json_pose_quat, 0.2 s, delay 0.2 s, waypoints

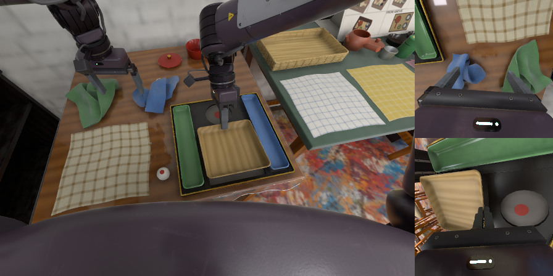R 411 -50 749, -45 -9 -89, 87 18 -46, 2. L 506 266 802, 0 0 -100, 0 100 0, 110. Base. Head 0 60. Camera 122 1 1169, 50 0 -87, 0 -100 0
{"right": {"position": [0.411, -0.050, 0.749], "rotation": [0.147, -0.614, -0.754, 0.183], "gripper": 0.002}, "left": {"position": [0.506, 0.266, 0.802], "rotation": [0.001, 0.000, -1.000, 0.001], "gripper": 0.110}, "base": [0.000, 0.000, 0.000], "head": [0.000, 1.046]}

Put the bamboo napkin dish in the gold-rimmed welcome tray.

{"right": {"position": [0.411, -0.050, 0.741], "rotation": [0.124, -0.619, -0.761, 0.152], "gripper": 0.000}, "left": {"position": [0.506, 0.266, 0.803], "rotation": [0.001, 0.000, -1.000, 0.000]}, "head": [0.010, 1.044]}
